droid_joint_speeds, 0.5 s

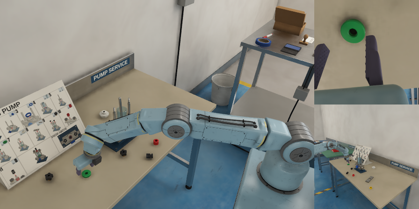R joints -20 79 -5 40 -20 57 -156, 774 210 829, 23 -6 -97, -30 -95 -1, 55. Torso joints 595. Base. Camera 220 840 1752, 32 -74 -59, -90 -42 5

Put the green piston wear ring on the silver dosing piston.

[0.01, 0.12, 0.00, -0.16, -0.01, 0.05, -0.02, 0.24, 0.000, 0.000, 0.000, 0.000]
